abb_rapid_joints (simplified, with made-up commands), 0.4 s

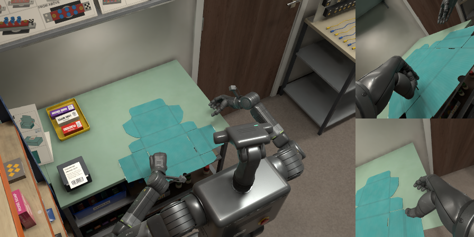R joints 23 38 -10 95 56 -64 59, 548 -268 956, 17 76 -63, 87 -42 -27, 70, tips 15 5 124, 21 89 125, 4 90 125, -12 90 122, -28 92 108. L joints 19 45 -51 129 1 -52 47, 403 89 918, 38 -19 -91, -81 41 -42, 0, tips 21 -44 80, 18 -48 125, 6 -43 74, -10 -40 66, -22 -39 60. Torso joints 358. Base. Camera -396 459 2360, 54 -30 -78, -47 -88 2
T_ROB_R: MoveAbsJ [23.3,37.8,-9.7,94.5,55.7,-64.2,59.4], v10, fine, tool0;
T_ROB_R: g_MoveTo 69.7;
T_ROB_R: Set_thumb [15.0,4.9,124.2];
T_ROB_R: Set_index [20.9,89.5,125.4];
T_ROB_R: Set_middle [4.0,89.7,125.2];
T_ROB_R: Set_ring [-12.1,90.0,121.8];
T_ROB_R: Set_little [-28.0,91.7,108.2];
T_ROB_L: MoveAbsJ [18.7,44.6,-51.0,129.1,1.3,-51.6,47.0], v10, fine, tool0;
T_ROB_L: g_MoveTo 0.0;
T_ROB_L: Set_thumb [21.0,-43.9,80.3];
T_ROB_L: Set_index [17.7,-47.6,124.5];
T_ROB_L: Set_middle [6.3,-43.1,74.2];
T_ROB_L: Set_ring [-10.0,-39.8,65.8];
T_ROB_L: Set_little [-22.0,-38.5,59.8];
Set_torso [358.3];
Set_base [0.0,0.0,0.0];

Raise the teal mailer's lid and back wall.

T_ROB_R: MoveAbsJ [27.6,34.3,-8.0,87.2,57.2,-68.8,71.2], v80, fine, tool0;
T_ROB_R: g_MoveTo 69.4;
T_ROB_R: Set_thumb [15.2,4.6,124.2];
T_ROB_R: Set_index [20.9,89.6,125.5];
T_ROB_R: Set_middle [4.0,89.5,125.2];
T_ROB_R: Set_ring [-12.1,89.8,121.8];
T_ROB_R: Set_little [-27.9,91.9,108.1];
T_ROB_L: MoveAbsJ [13.3,37.5,-54.5,128.5,-9.1,-53.8,47.6], v150, fine, tool0;
T_ROB_L: Set_thumb [21.7,-43.8,80.0];
T_ROB_L: Set_index [17.6,-47.9,124.8];
T_ROB_L: Set_middle [6.1,-42.9,74.8];
T_ROB_L: Set_ring [-10.0,-39.8,65.7];
T_ROB_L: Set_little [-22.0,-38.6,59.7];
